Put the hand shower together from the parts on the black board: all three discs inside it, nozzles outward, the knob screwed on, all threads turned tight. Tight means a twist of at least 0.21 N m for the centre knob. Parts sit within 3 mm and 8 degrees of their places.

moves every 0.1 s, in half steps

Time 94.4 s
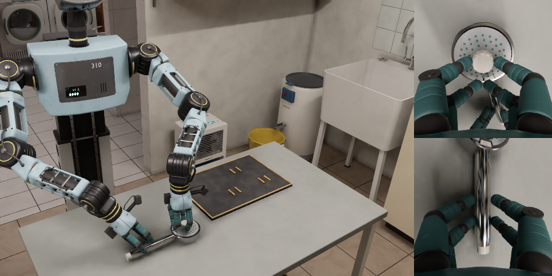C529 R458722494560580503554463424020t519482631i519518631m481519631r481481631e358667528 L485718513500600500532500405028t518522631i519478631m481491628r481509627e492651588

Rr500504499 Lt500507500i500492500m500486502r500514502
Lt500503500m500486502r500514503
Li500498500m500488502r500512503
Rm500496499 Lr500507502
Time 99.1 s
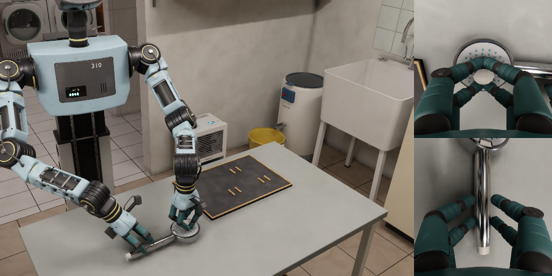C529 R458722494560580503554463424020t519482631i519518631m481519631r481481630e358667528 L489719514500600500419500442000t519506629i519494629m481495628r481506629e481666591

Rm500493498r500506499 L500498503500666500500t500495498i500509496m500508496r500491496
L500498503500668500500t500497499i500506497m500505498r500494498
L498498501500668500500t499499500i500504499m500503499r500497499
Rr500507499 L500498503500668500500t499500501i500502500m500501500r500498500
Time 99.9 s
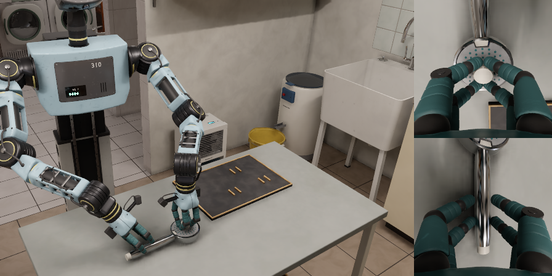C529 R458722494560580503554463424020t519482631i519518631m481518631r481481631e358667529 L489718514500600499457501590000t519508630i519492630m481493630r481508630e488660591

L500500503502668499500t499501501m500499501r500501500
L500500503502668499500i500501500
L500500503500670500500
L500500503500670500500t500501500i500500501m500498500
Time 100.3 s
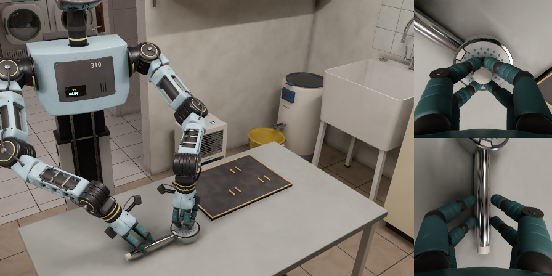C529 R458722494560580503554463424020t519482631i519518631m481519631r481481631e358667529 L489718514500600500542500591001t519508630i519491630m481492630r481509630e490658591

Rr500507498 L500500503500670500500
L500500503502670499500
L498500501502670499500t500501501m500498501r500501501e507478490
L498500501502670499500
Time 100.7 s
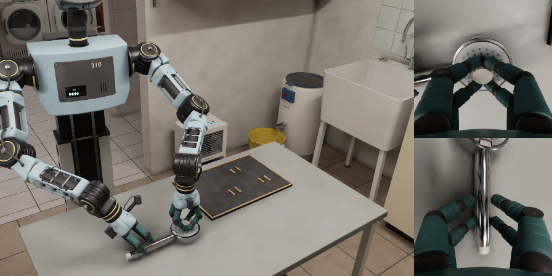C529 R458722494560580503554463424020t519482631i519518631m481519631r481481631e358667529 L489719514500600500597500526003t519509631i519490631m481492630r481509630e491655591

L498500501500668500500
L500500503500668500500i500500499
L500498503500668500500
L500500503500670500500
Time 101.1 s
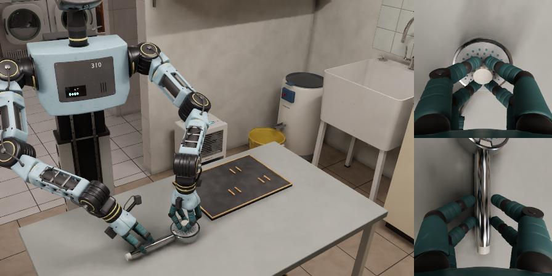C529 R458722494560580503554463424020t519482631i519518631m481519631r481481631e358667529 L489719514500600500582500443004t519509631i519490631m481491630r481510631e493653590

L500500503500670500500
L500498503500662500500t500501500
L500498503499620498500t500503500i500498500m500496501r500503500
L500498503499572498500t500507500i500494500m500492501r500507500
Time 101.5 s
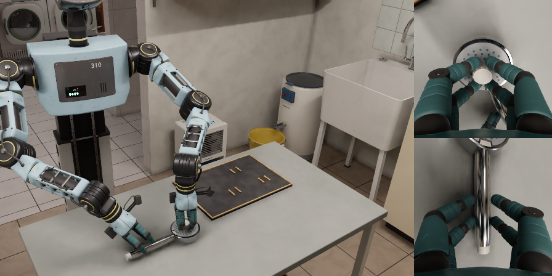C529 R458722494560580503554463424020t519482631i519518631m481519631r481481631e358667529 L489719514500600500518500402006t519511631i519489631m481490630r481511631e493651590

Lt500509500i500491501m500489501r500509500
L500500503500512500500t500508500m500490500r500508500
Li500495500m500494500
Rr500508498
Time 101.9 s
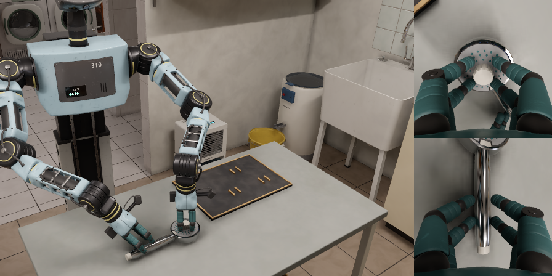C529 R458722494560580503554463424020t519482631i519518631m481519631r481481631e358667529 L489719514500600500510500400024t519520631i519481631m481480631r481520631e494651590

Lm500499500
hold
L498498501
hold
Rr500507497
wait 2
L498496501500454500500e499496498
L497494502500410500500
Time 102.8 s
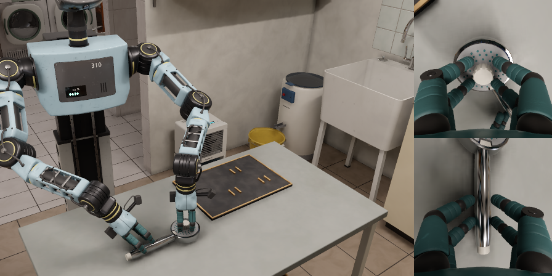C529 R458722494560580503554463424020t519482631i519518631m481519631r481481631e358667529 L489719514500600500513500401024t519520631i519480631m481480631r481520631e494651590

Rr500508498 L497494502500370500500
L497496502500352500500
L498498501500346500500
L498500501500342500500
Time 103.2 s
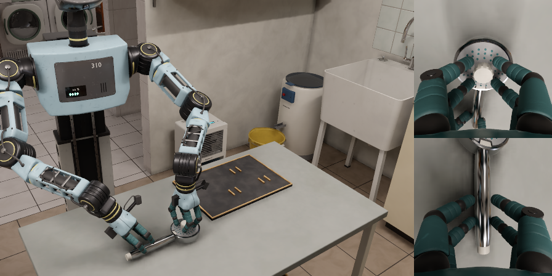C529 R458722494560580503554463424020t519482631i519518631m481519631r481481631e358667529 L489718514500600500574500432024t519520631i519480631m481480631r481520631e493652590

L498500501500342500500
L498498501500342500500e492510499
L497498502500342500500
L498498501500342500500
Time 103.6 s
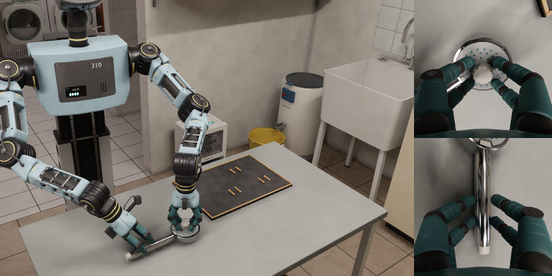C529 R458722494560580503554463424020t519482631i519518631m481519631r481481631e358667528 L489718514500600500600500508024t519520631i519480631m481480631r481520631e492654590

L498498501500342500500
L498500501500342500500
Rr500508498 L500500503500342500500
L500498503500342500500
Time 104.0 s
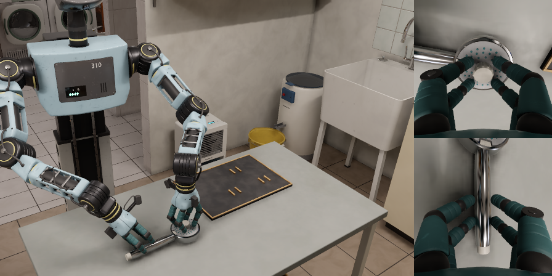C529 R458722494560580503554463424020t519482631i519518631m481519631r481481631e358667528 L489718514500600500562500578024t519520631i519480631m481480631r481520631e491656590

L500498503500342500500
L497498502500342500500e487512499
L497500502500342500500
L498500501499342498500
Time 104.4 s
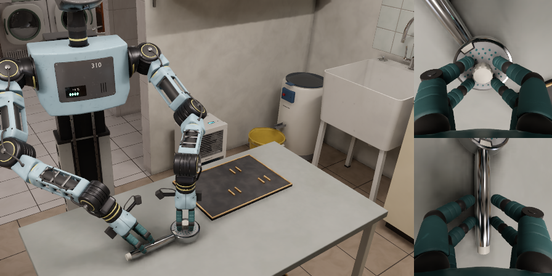C529 R458722494560580503554463424020t519482631i519518631m481519631r481481631e358667528 L489718514500600501496499600024t519520631i519480631m481480631r481520631e489659591

L498498501500342500500
L498498501500342500500
L498498501500342500500
L500500503500342500500
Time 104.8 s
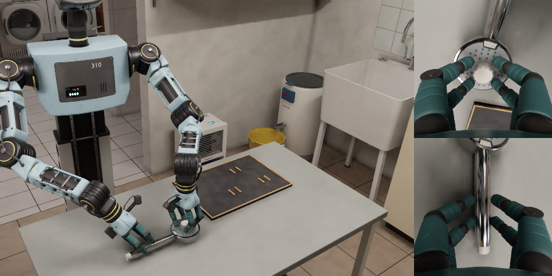C529 R458722494560580503554463424020t519482631i519518631m481519631r481481631e358667528 L489718514500600500424499565024t519520631i519480631m481480631r481520631e486662591

L500500503499342498500
L500500503499342498500t500495500i500505500m500505500r500495500e482514498
L498498501499342498500
L498498501500342500500t500495500m500505500r500495500
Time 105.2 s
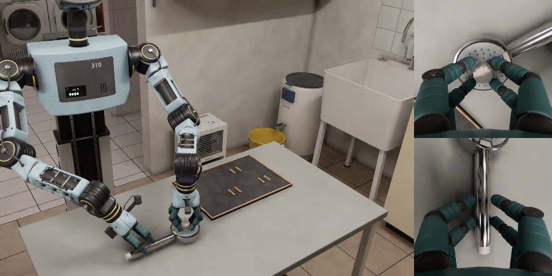C529 R458722494560580503554463424020t519482631i519518631m481519631r481481631e358667529 L489718514500600500401500489020t519518631i519482631m481482631r481518631e483664591

L498498501500342500500t500495500i500505500m500505500r500495500
L497498502500350500500t500495500i500505500m500505500r500495500
L498500504500388500500t500498499i500503499m500504499r500496499
L497500502500440500500t500491496i500514494m500514494r500486494
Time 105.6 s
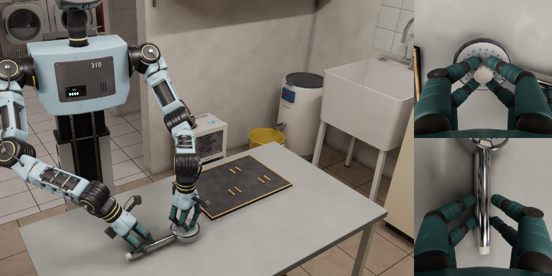C529 R458722494560580503554463424020t519482631i519518631m481519631r481481631e358667529 L489718514500600500439500421008t519512631i519488631m481487631r481512631e479667590

L498500501500518500500t500488495i500517492m500518492r500482492
L498498501502586499500i500516492m500517492r500483492
L498496501499634498500i500513494m500513494r500487494e526480499
L500496503499656498500t499495498i500511495m500509496r500490495
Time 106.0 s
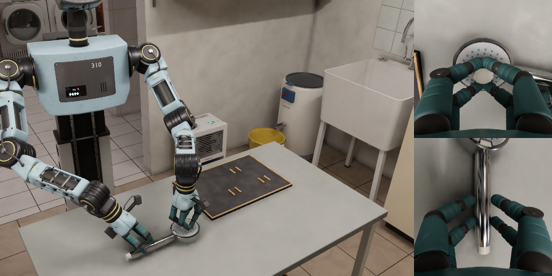C529 R458722494559580503554463424020t519482631i519518631m481519631r481481631e358667529 L489719514500600500427500431000t520505628i519493629m481495628r481505629e480666590

L500496503499664498500t499497499i500508497m500506498r500493497
L498498504500668500500t499499500i500505498m500503499r500495498
L498498501500668500500t499500500i500504499m500502499r500497499
L498498501500670500500t499501501i500502500m500501500r500499500
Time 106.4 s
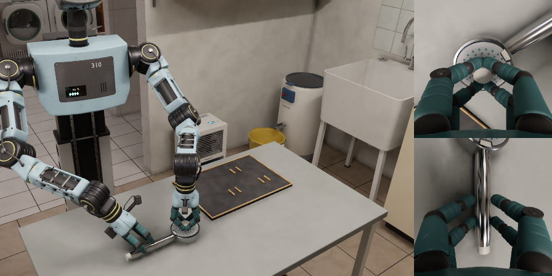C529 R458722494560580503554463424020t519482631i519518631m481519631r481481631e358667529 L489718514500600500400500499000t519506629i519493629m481494629r481506629e484663591

L498498501500668500500t499501501i500501500m500499500r500499500
L500498503500670500500t499502501i500501500m500499501r500501500
L498498504500668500500i500501500r500501500e521476495
L500498503500670500500i500500501m500499501
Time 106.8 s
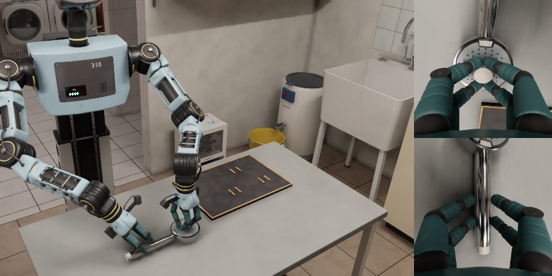C529 R458722494560580503554463424020t519482631i519518631m481519631r481482631e358667529 L489718514500600500444500583000t519508630i519492630m481493630r481508630e487661591

L500500503500668500500t500502501m500498501r500501501
L500500503502670499500i500499500
L500500503502668499500r500501501
L498500501502670499500
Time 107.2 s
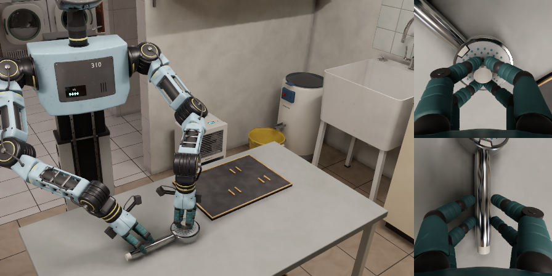C529 R458722494560580503554463424020t519482631i519518631m481519631r481482631e358667529 L489718514500600500528500596002t519509631i519491631m481493630r481508631e490658591

Rm500492498 L498500501500670500500
L498500501500670500500r500501500
L500500503500668500500
L498500504500668500500t499499500r500499500
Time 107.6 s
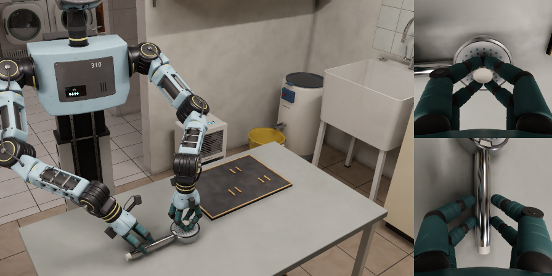C529 R458722494560580503554463424020t519482631i519518631m481519631r481482631e358667529 L489719514500600500592500540003t519509631i519490630m481492630r481509631e491655591

L500498503500668500500t499501500m500498500r500501500e510478493
L498498501499670498500
L498500501499670498500t500499500m500499500r500499500
L498500501499670498500t500501500r500501500
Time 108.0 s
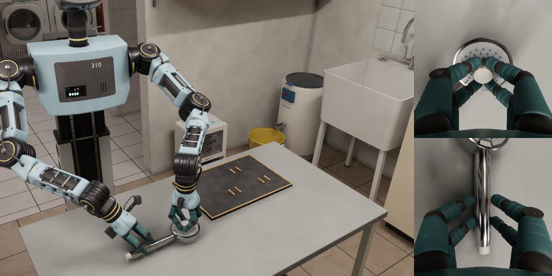C529 R458722494560580503554463424020t519482631i519518631m481519631r481482631e358667529 L489719514500600500594500465003t519510631i519490630m481491630r481510631e493652590

L500498503500670500500
L500498503500662500500t500501500m500499500
Rr500507498 L500498503500620500500t500503500i500497500m500496500r500502500
L500498503499572498500t500507501i500493501m500492501r500507501
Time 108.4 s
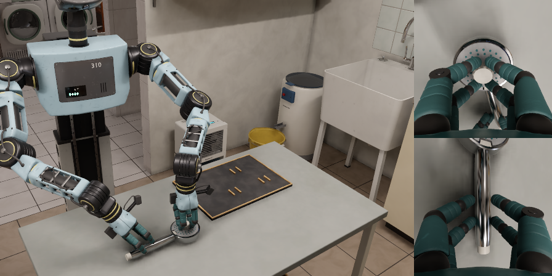C529 R458722494560580503554463424020t519482631i519518631m481519631r481482631e358667529 L489719514499600500528500404004t519510631i519490630m481491630r481511631e494651590

L498498501t500509500i500490500m500490501r500509500
Lt500508500i500492500m500491501r500508500
L498498501500504500500i500495500
hold
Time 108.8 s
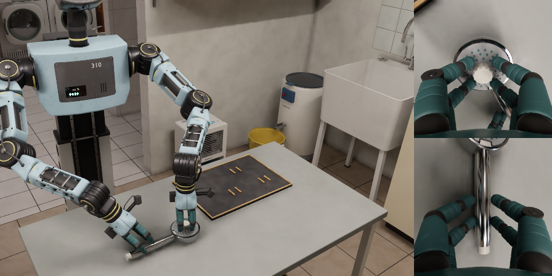C529 R458722494560580503554463424020t519482631i519518631m481519631r481482631e358667528 L489719514500600500514500401022t519519631i519481631m481481631r481519631e494650590

Lm500499500
Rm500492497
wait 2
L497498502500452500500
L497498502500402500500
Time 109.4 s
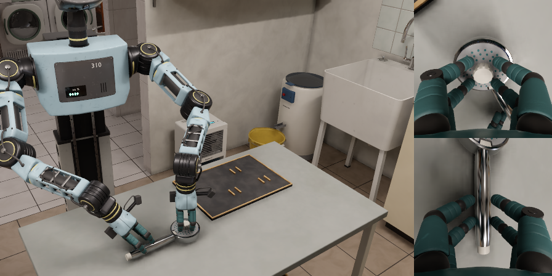C529 R458722494560580503554463424020t519482631i519518631m481519631r481482631e358667528 L489718514500600500514500401024t519520631i519480631m481480631r481520631e494650590

L497498502500360500500e493506497
L498498501500342500500
L498498501500336500500
Rm500492498 L500498503500332500500
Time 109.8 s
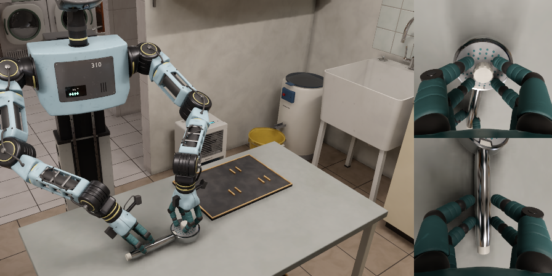C529 R458722494560580503554463424020t519482631i519518631m481519631r481482631e358667529 L489718514500600500579500439024t519520631i519480631m481480631r481520631e493652590

L500500503500332500500
L500500503500330500500
L498500501500330500500
L498498501500330500500
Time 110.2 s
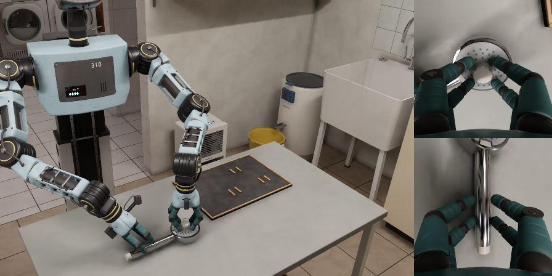C529 R458722494560580503554463424020t519482631i519518631m481519631r481482631e358667529 L489718514500600500599500511024t519520631i519480631m481480631r481520631e492654590

L498498501500332500500e490512497
L498498501500332500500
L500500503498332501500
Rm500491498 L497498502498330501500
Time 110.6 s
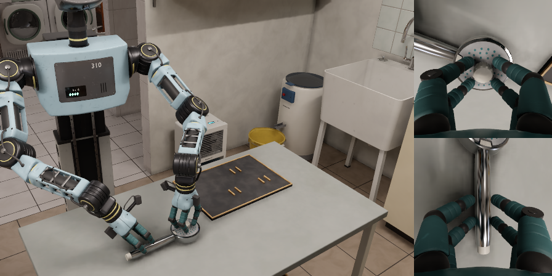C529 R458722494560580503554463424020t519482631i519518631m481519631r481482631e358667528 L489718514500600500555500583024t519520631i519480631m481480631r481520631e490657590

L498498501498330501500
L497498502500330500500
L498500501500332500500
L500500503500332500500
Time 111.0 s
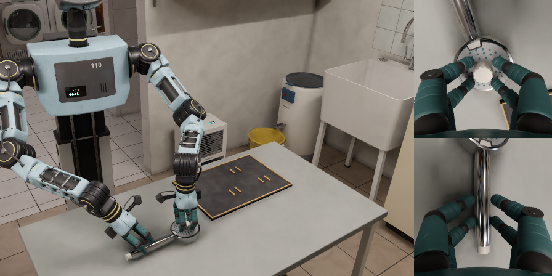C529 R458722494560580503554463424020t519482631i519518631m481519631r481481631e358667528 L489718514500600500471500596024t519520631i519480631m481480631r481520631e488660591

L500500503500332500500e483514497
L500498503500332500500
Rm500492497 L500498503500330500500
L498498501500330500500t500494500i500505500m500506500r500495500
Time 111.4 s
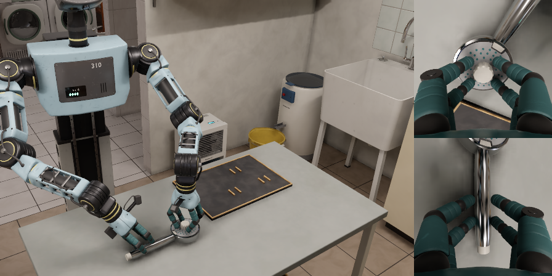C529 R458722494560580503554463424020t519482631i519518631m481519631r481481631e358667528 L489718514500600500408500539024t519520631i519480631m481480631r481520631e486662591

L498498501500330500500t500490500
L497500502500332500500t500495500r500495500
L497500502500332500500t500495500i500505500m500506500r500495500
L497500502500340500500i500505500r500495500e474514494
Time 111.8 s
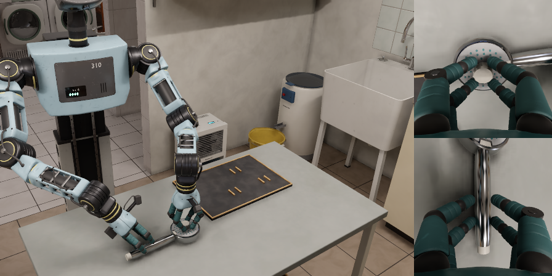C529 R458722494560580503554463424020t519482631i519518631m481519631r481481631e358667528 L489718514499600500417499445012t519513631i519485631m481486631r481515631e481666591

L500498503502380499500t500498499i500502499m500503499r500497499
L498498501500436497500t500493497i500510496m500511495r500490496
L500498503500516497500t500492497i500510496r500490496
L498498501499584498500t500492497i500511495m500513494r500488495
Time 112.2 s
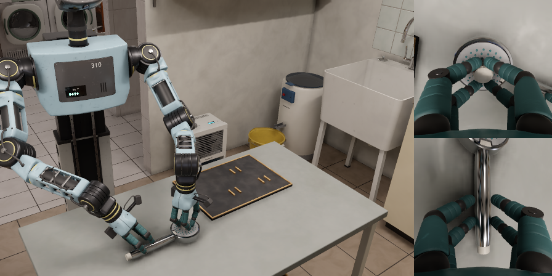C529 R458722494560580503554463424020t519482631i519518631m481519631r481481631e358667529 L489719514500600500450500413000t519508629i519491629m481492629r481509629e479667590

L498498501500632500500i500510496
L498498501500656500500t499496499i500507497m500507498r500493497
L498498501500664500500m500506498
L500498503500668500500t499498499i500506498m500504498r500495498e527476500
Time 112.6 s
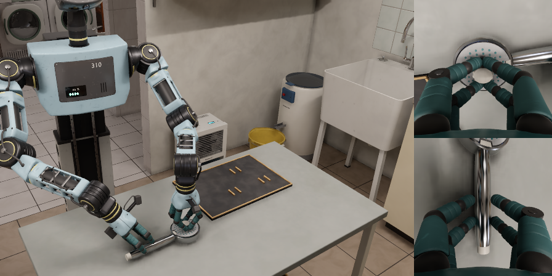C529 R458722494559580503554463424020t519482631i519518631m481519631r481481631e358667529 L489719514500600500406500467000t519506629i519491629m481494629r481508629e482665591

L498498501500668500500t500499500i500504499m500503499r500497499
L500498503500670500500i500502500m500501500r500498500
L498498504500670500500t499500501i500501500r500499500
L498498504500670500500t499501500i500501500m500500501r500499500
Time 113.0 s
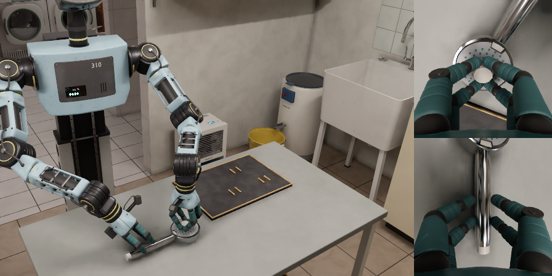C529 R458722494560580503554463424020t519482631i519518631m481519631r481481631e358667529 L489718514501600500414501552001t519507630i519490630m481493630r481509630e486662591

Rr500507497 L498498501500668500500t499501500i500501500m500499500r500501500
L498500501500668500500m500499500
L498500501501668502500t500501501i500500499
Rr500507498 L500500503502670499500i500499500e514476492
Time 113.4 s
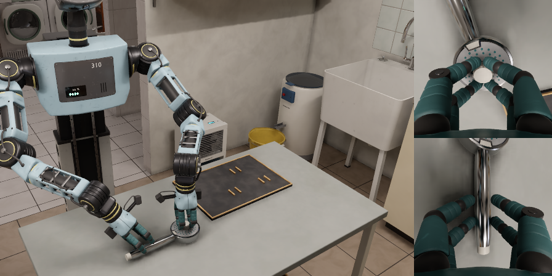C529 R458722494560580503554463424020t519482631i519518631m481518631r481481631e358667528 L489718514500600500474501597002t519508630i519490631m481492630r481510630e489659591

L500500503502670499500
L500498503500670500500r500501500
L498500504500670500500m500498501
L498500501500668500500
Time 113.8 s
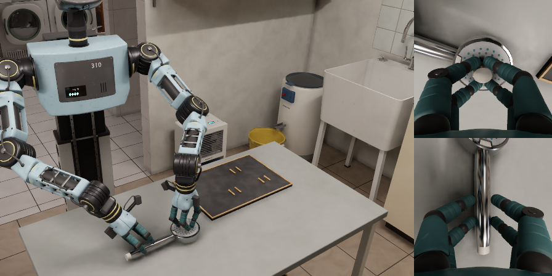C529 R458722494560580503554463424020t519482631i519518631m481518631r481481631e358667528 L489719514500600500566500575003t519508631i519489631m481492630r481511630e491656591

L497500502500668500500t499501500
Rr500508498 L498500501500668500500
L498500501500670500500
L500500503499670498500t500502500
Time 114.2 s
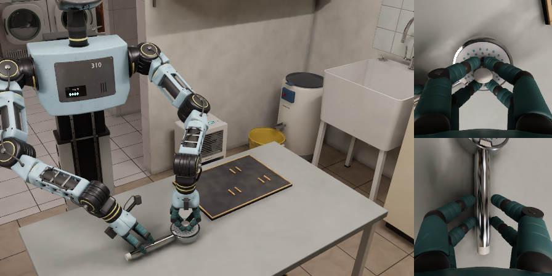C529 R458722494560580503554463424020t519482631i519518631m481518631r481481631e358667528 L489719514499600500600501497004t519509631i519489631m481492630r481511630e492654590

L500498503499670498500e507480493
L500500503499670498500
Rm500492498 L500500503499670498500t499500500i500502500m500501500r500498500
Rr500508498 L500498503500662500500t500499499i500503499r500497499
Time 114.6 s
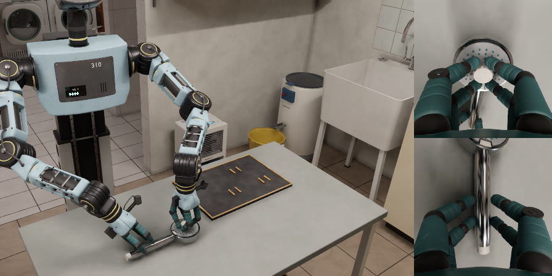C529 R458722494560580503554463424020t519482631i519518631m481518631r481481631e358667529 L489719514500600500561500421005t519510631i519489631m481492630r481511630e493651590

L500498503500620500500t500501500i500500499m500498500r500500499
L498498501500572500500t500507500i500494500m500492500r500506500
L498498501t500510501i500490501m500489501r500509501
Lt500509501m500489501r500509501
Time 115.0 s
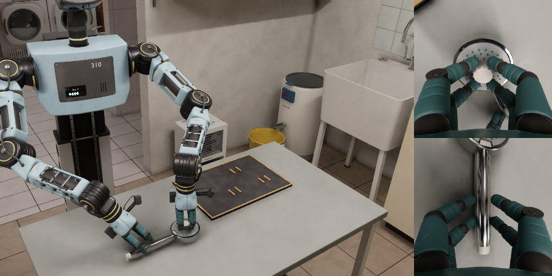C529 R458722494560580503554463424020t519482631i519518631m481519631r481481631e358667529 L489719514500600500516500401010t519513630i519487630m481488630r481513630e494650590

hold
Lr500503500
Lm500499500r500501500
hold
hold
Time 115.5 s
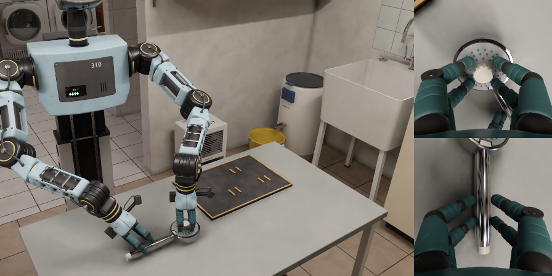C529 R458722494560580503554463424020t519482631i519518631m481519631r481481631e358667529 L489719514500600500513500401024t519520631i519480631m481480631r481520631e494650590

L500498503500452500500
L500496503500404500500
L498496501500360500500
L498498501500342500500e493508497
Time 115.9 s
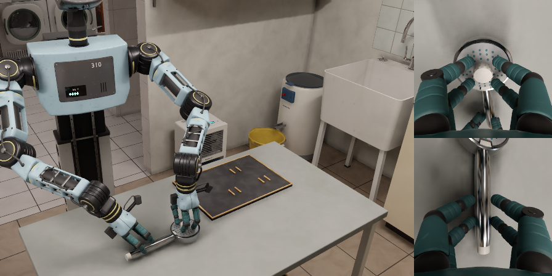C529 R458722494560580503554463424020t519482631i519518631m481519631r481481631e358667529 L489718514500600500547500412024t519520631i519480631m481480631r481520631e494651590

L497500502500334500500
L500500503500332500500
L498498501500332500500
L498498501500330500500
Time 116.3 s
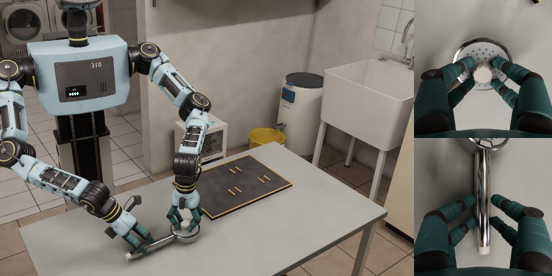C529 R458722494560580503554463424020t519482631i519518631m481519631r481481631e358667529 L489718514500600500599500489024t519520631i519480631m481480631r481520631e493653590

L498498501501330502500
L500498503501330502500
L498500504501332502500
L500500503500332500500e489514498
